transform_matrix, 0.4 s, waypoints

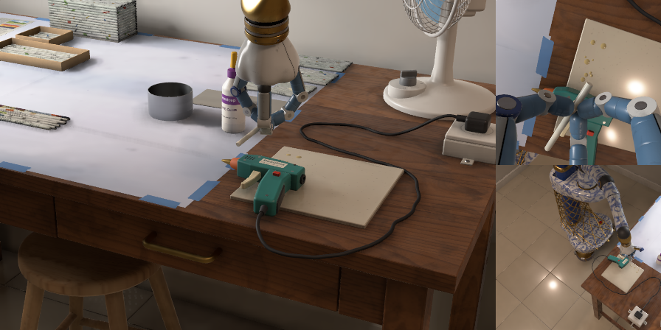R 661 -314 835, 22 5 -97, -22 -97 -10, 4, tips 0 -14 132, 7 4 133, -7 4 132. Camera -370 -750 1282, 83 38 -42, 42 -91 2
matrix: 0.950 -0.219 0.223 0.661 -0.235 -0.971 0.048 -0.314 0.206 -0.097 -0.974 0.835; gripper: 0.004; thumb: 0.000 -0.014 0.132; index: 0.007 0.004 0.133; middle: -0.007 0.004 0.132

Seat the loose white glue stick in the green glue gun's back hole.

matrix: 0.463 -0.801 0.380 0.644 -0.871 -0.491 0.027 -0.406 0.165 -0.343 -0.925 0.826; gripper: 0.000; thumb: 0.000 -0.011 0.131; index: 0.003 0.002 0.130; middle: -0.004 0.002 0.130
